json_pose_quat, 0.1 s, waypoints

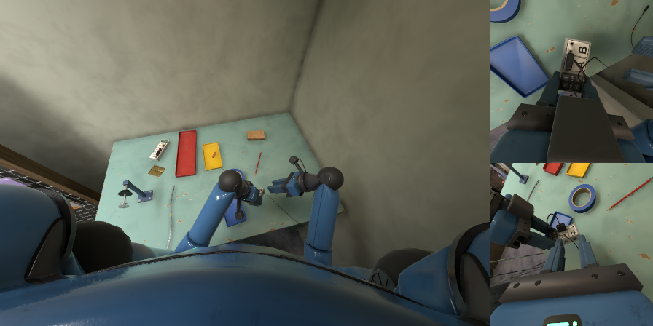R 384 -91 194, 15 67 -73, 82 -50 -29, 29. L 340 -14 138, 8 -37 -92, -21 -91 35, 44. Base. Camera 100 5 812, 53 4 -85, 8 -100 0
{"right": {"position": [0.384, -0.091, 0.194], "rotation": [0.288, -0.833, -0.411, -0.233], "gripper": 0.029}, "left": {"position": [0.340, -0.014, 0.138], "rotation": [0.186, 0.976, -0.097, 0.059], "gripper": 0.044}, "base": [0.000, 0.000, 0.000]}

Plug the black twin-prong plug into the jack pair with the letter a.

{"right": {"rotation": [0.287, -0.833, -0.412, -0.233], "gripper": 0.094}, "left": {"position": [0.326, 0.039, 0.117], "rotation": [0.029, 0.985, 0.080, 0.152], "gripper": 0.034}, "base": [0.000, 0.000, 0.001]}
